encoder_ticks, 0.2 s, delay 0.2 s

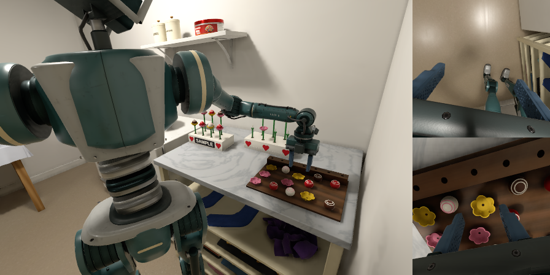R joints 54 41 122 98 -63 -87 -84, -14 -621 70, 0 1 -100, -89 -46 0, 55. L joints 83 58 -74 97 -93 100 -142, 473 317 270, 0 0 -100, 0 -100 0, 110. Torso joints 488. Base. Camera -513 -33 508, 87 -32 -38, -38 -92 -8
2667,2510,3440,3162,1329,1056,1092,55,2987,2713,1208,3153,994,3188,432,110,488,0,0,2048

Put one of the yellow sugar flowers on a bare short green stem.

2660,2513,3451,3166,1332,1058,1081,55,2987,2713,1208,3153,993,3188,432,110,488,0,0,2048
